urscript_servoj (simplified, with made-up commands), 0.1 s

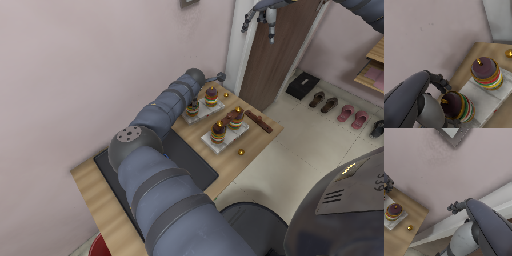R joints 61 69 -43 110 -114 82 -147, 540 -360 323, 0 0 -100, 100 0 0, 96, tips 15 -12 123, 24 105 124, 6 106 125, -10 40 66, -22 39 60. L joints 76 1 -98 63 51 -50 53, 625 -111 97, 0 0 -100, -90 43 0, 60, tips 13 -7 124, 24 -82 126, 6 -83 126, -10 -41 59, -21 -40 54. Torso joints 750. Base. Camera 209 222 645, 45 -35 -82, -65 -76 -3
right: servoj([1.0729, 1.2034, -0.7440, 1.9170, -1.9857, 1.4268, -2.5584])
right: rq_move(0)
right: set_thumb([0.015, -0.012, 0.123])
right: set_index([0.024, 0.105, 0.124])
right: set_middle([0.006, 0.106, 0.125])
right: set_ring([-0.010, 0.040, 0.066])
right: set_little([-0.022, 0.039, 0.060])
left: servoj([1.3237, 0.0159, -1.7089, 1.1044, 0.8916, -0.8749, 0.9266])
left: rq_move(95)
left: set_thumb([0.013, -0.007, 0.124])
left: set_index([0.024, -0.082, 0.126])
left: set_middle([0.006, -0.083, 0.126])
left: set_ring([-0.010, -0.041, 0.059])
left: set_little([-0.021, -0.040, 0.054])
set_torso([0.750])
set_base([0.000, 0.000, 0.0000])

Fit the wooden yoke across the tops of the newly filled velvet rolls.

right: set_middle([0.005, 0.106, 0.125])
right: set_little([-0.021, 0.039, 0.060])
left: rq_move(81)
left: set_thumb([0.014, -0.007, 0.124])
left: set_index([0.023, -0.086, 0.126])
left: set_middle([0.006, -0.086, 0.126])
left: set_ring([-0.010, -0.041, 0.063])
left: set_little([-0.021, -0.038, 0.057])
set_base([0.000, 0.000, 0.0001])
